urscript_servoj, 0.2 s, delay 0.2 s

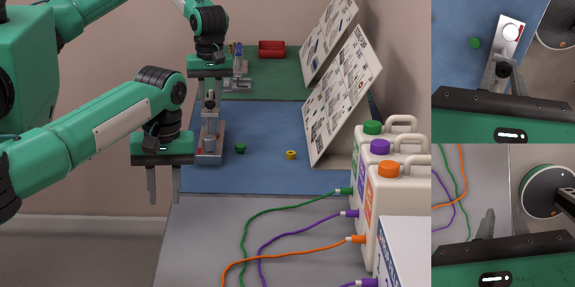R joints 98 69 -88 126 -82 95 -38, 449 -317 156, 0 1 -100, -100 -9 0, 31. L joints 118 47 -117 117 104 -77 160, 507 216 143, 0 0 -100, -99 -12 0, 26. Torso joints 644. Base. Camera 589 -1461 760, -4 92 -40, 100 4 0
servoj([1.7074, 1.2100, -1.5311, 2.1992, -1.4303, 1.6654, -0.6612]) # right
rq_move(184) # right
servoj([2.0656, 0.8287, -2.0339, 2.0447, 1.8213, -1.3482, 2.7994]) # left
rq_move(194) # left
set_torso([0.644])
set_base([0.000, 0.000, 0.0000])

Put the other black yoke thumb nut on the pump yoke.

servoj([2.0585, 0.8289, -2.0368, 2.0466, 1.8130, -1.3417, 2.8018]) # left
rq_move(220) # left
set_base([0.000, 0.000, 0.0001])
